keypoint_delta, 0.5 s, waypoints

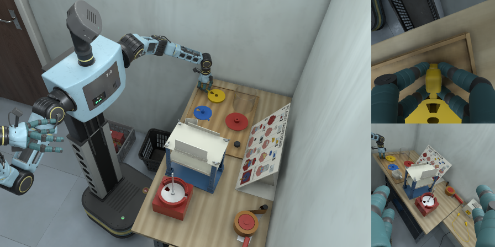R -406 857 632, 85 41 33, 48 -33 -82, 112, tips 19 -66 131, 19 66 131, -19 66 131, -19 -66 131. L 146 1457 1443, 4 100 -4, 62 0 78, 8, tips 19 13 130, 19 -11 130, -19 -10 130, -19 12 130. Base. Camera 1480, 1 78 62, 100 -2 0

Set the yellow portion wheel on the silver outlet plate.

R500500499500499502501501502t500500500r500500500 L500479500495500494505500507t500478488i500534477m500535476r500466477 B500500500
